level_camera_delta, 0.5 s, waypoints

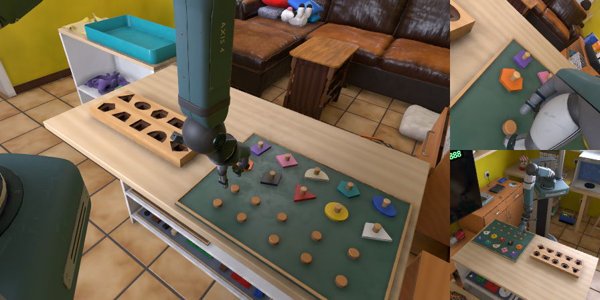R 42 502 493, 0 100 0, 66 0 75, 21, tips 15 22 124, 15 72 125, 6 43 74. Base. Camera 559, 3 64 77, 100 -5 0

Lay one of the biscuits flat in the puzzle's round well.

R507503502500500500500t500500500i500500500m500500501 B500500500
